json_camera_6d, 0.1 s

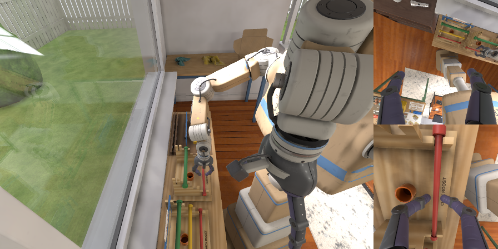R 88 260 1008, 5 74 67, 100 -2 -4, 19, tips 0 -19 146, 0 17 146. L 144 137 345, 5 74 67, -30 -63 72, 126, tips 0 75 146, 0 -74 147. Base. Camera 1800, -4 -74 -67
{"right": {"position": [0.088, 0.260, 1.008], "rotation": [0.017, -0.670, 0.742, 0.999, -0.023, -0.044], "gripper": 0.019, "thumb": [0.000, -0.019, 0.146], "index": [0.000, 0.017, 0.146]}, "left": {"position": [0.144, 0.137, 0.345], "rotation": [-0.954, 0.231, -0.193, -0.297, -0.627, 0.720], "gripper": 0.126, "thumb": [0.000, 0.075, 0.146], "index": [0.000, -0.074, 0.147]}, "base": [0.000, 0.000, 0.000]}

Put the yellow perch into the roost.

{"right": {"position": [0.088, 0.259, 1.007], "rotation": [0.018, -0.670, 0.742, 0.999, -0.022, -0.044], "gripper": 0.024, "thumb": [0.000, -0.021, 0.145], "index": [0.000, 0.020, 0.146]}, "left": {"position": [0.144, 0.137, 0.345], "rotation": [-0.954, 0.231, -0.193, -0.298, -0.628, 0.719], "gripper": 0.126, "thumb": [0.000, 0.075, 0.146], "index": [0.000, -0.074, 0.147]}, "base": [0.000, 0.000, 0.000]}
